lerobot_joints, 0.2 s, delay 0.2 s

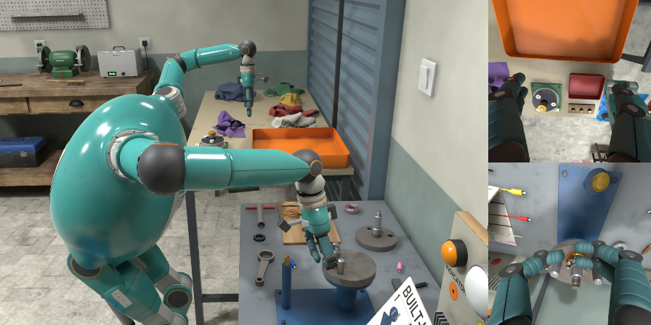R joints 122 98 -101 107 -88 70 115, 514 -416 143, 21 -9 -97, -15 98 -12, 13, tips 0 -16 130, 12 14 131, -12 15 131. L joints 125 122 -87 109 -72 100 -75, 362 499 252, 1 0 -100, 0 -100 0, 126, tips 0 75 145, 12 -74 147, -12 -74 147. Torso joints 397. Base. Camera 344 -1220 726, 0 92 -38, 100 -1 -2
{"right_j1.pos": 121.6, "right_j2.pos": 97.9, "right_j3.pos": -101.4, "right_j4.pos": 107.0, "right_j5.pos": -87.9, "right_j6.pos": 70.4, "right_j7.pos": 115.0, "right_grip.pos": 10, "right_thumb_x.pos": 0.0, "right_thumb_y.pos": -15.5, "right_thumb_z.pos": 129.7, "right_index_x.pos": 11.5, "right_index_y.pos": 14.3, "right_index_z.pos": 130.9, "right_middle_x.pos": -11.5, "right_middle_y.pos": 14.7, "right_middle_z.pos": 130.5, "left_j1.pos": 125.0, "left_j2.pos": 121.6, "left_j3.pos": -86.8, "left_j4.pos": 108.6, "left_j5.pos": -72.4, "left_j6.pos": 100.0, "left_j7.pos": -75.1, "left_grip.pos": 100, "left_thumb_x.pos": 0.0, "left_thumb_y.pos": 75.1, "left_thumb_z.pos": 145.4, "left_index_x.pos": 11.5, "left_index_y.pos": -74.1, "left_index_z.pos": 146.5, "left_middle_x.pos": -11.5, "left_middle_y.pos": -74.1, "left_middle_z.pos": 146.5, "t1.pos": 396.5, "forward.pos": 0.0, "left.pos": 0.0, "turn_left.pos": 0.0}

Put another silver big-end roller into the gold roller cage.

{"right_j1.pos": 124.1, "right_j2.pos": 98.8, "right_j3.pos": -98.9, "right_j4.pos": 106.7, "right_j5.pos": -86.0, "right_j6.pos": 75.1, "right_j7.pos": 114.0, "right_grip.pos": 10, "right_thumb_x.pos": 0.0, "right_thumb_y.pos": -16.0, "right_thumb_z.pos": 129.6, "right_index_x.pos": 11.5, "right_index_y.pos": 14.6, "right_index_z.pos": 131.0, "right_middle_x.pos": -11.5, "right_middle_y.pos": 15.1, "right_middle_z.pos": 131.1, "left_j1.pos": 125.0, "left_j2.pos": 121.7, "left_j3.pos": -86.8, "left_j4.pos": 108.6, "left_j5.pos": -72.4, "left_j6.pos": 100.0, "left_j7.pos": -75.1, "left_grip.pos": 100, "left_thumb_x.pos": 0.0, "left_thumb_y.pos": 75.2, "left_thumb_z.pos": 145.4, "left_index_x.pos": 11.5, "left_index_y.pos": -74.1, "left_index_z.pos": 146.5, "left_middle_x.pos": -11.5, "left_middle_y.pos": -74.1, "left_middle_z.pos": 146.5, "t1.pos": 396.5, "forward.pos": 0.1, "left.pos": -0.2, "turn_left.pos": 0.0}
